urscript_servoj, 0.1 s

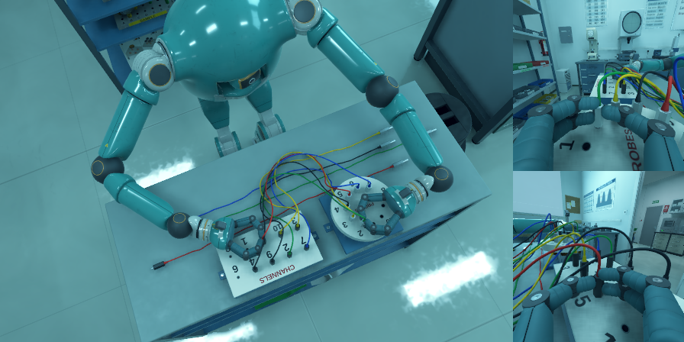R joints 62 64 -29 97 135 -24 17, 644 -128 75, 53 85 -7, 85 -52 11, 4, tips 0 -12 130, 12 8 130, -12 11 132. L joints 92 45 -30 37 139 -80 0, 706 127 104, 11 -99 -8, -99 -10 -8, 4, tips 0 12 130, 12 -7 130, -12 -11 132. Torso joints 333. Base. Camera 863 -158 1121, -37 8 -93, 37 93 -7
servoj([1.0826, 1.1137, -0.5054, 1.6911, 2.3510, -0.4137, 0.2925]) # right
rq_move(246) # right
set_thumb([0.000, -0.012, 0.130]) # right
set_index([0.012, 0.008, 0.130]) # right
set_middle([-0.012, 0.011, 0.132]) # right
servoj([1.6085, 0.7820, -0.5269, 0.6514, 2.4226, -1.4002, 0.0000]) # left
rq_move(247) # left
set_thumb([0.000, 0.012, 0.130]) # left
set_index([0.012, -0.007, 0.130]) # left
set_middle([-0.012, -0.011, 0.132]) # left
set_torso([0.333])
set_base([0.000, 0.000, 0.0000])

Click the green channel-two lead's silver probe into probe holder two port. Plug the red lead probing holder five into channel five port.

servoj([1.0723, 1.1009, -0.5062, 1.6754, 2.3491, -0.4254, 0.2798]) # right
rq_move(255) # right
set_thumb([0.000, -0.001, 0.123]) # right
set_index([0.012, 0.001, 0.126]) # right
set_middle([-0.012, -0.001, 0.125]) # right
servoj([1.6064, 0.7676, -0.5350, 0.6151, 2.4106, -1.4162, -0.0153]) # left
rq_move(255) # left
set_thumb([0.000, 0.000, 0.122]) # left
set_index([0.012, 0.001, 0.125]) # left
set_middle([-0.012, 0.000, 0.125]) # left
set_torso([0.332])
set_base([0.000, 0.000, -0.0003])
